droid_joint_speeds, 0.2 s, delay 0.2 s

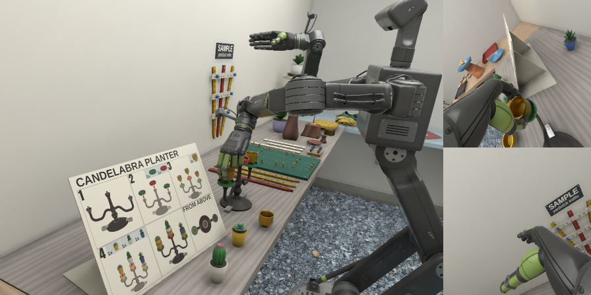R joints 67 34 -26 130 32 -89 115, 505 -122 569, 62 75 -23, 78 -61 13, 96, tips 15 -12 123, 21 106 124, 4 106 125, -13 107 122, -28 104 102. L joints 90 38 -107 96 64 -101 138, 502 275 156, -1 0 -100, -19 -98 0, 40, tips 14 -18 124, 24 -73 126, 6 -72 125, -10 -43 56, -22 -41 51. Torso joints 447. Base. Camera 296 1258 545, 22 -93 -29, -96 -26 9

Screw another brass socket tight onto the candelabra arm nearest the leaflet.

[-0.01, 0.00, 0.00, -0.01, 0.00, 0.01, 0.00, 0.00, 0.000, 0.000, 0.000, 0.000, 0.000, 0.000, 0.000, 0.000, 0.000, 0.000, 0.000, 0.000, 0.000, 0.000, 0.000, 0.09, 0.53, -0.15, 0.51, -0.64, 0.94, -1.36, 0.74, 0.000, 0.000, 0.000, 0.000, 0.000, 0.000, 0.000, 0.000, 0.000, 0.000, 0.000, 0.000, 0.000, 0.000, 0.000, 0.000, 0.000, 0.000, 0.00]
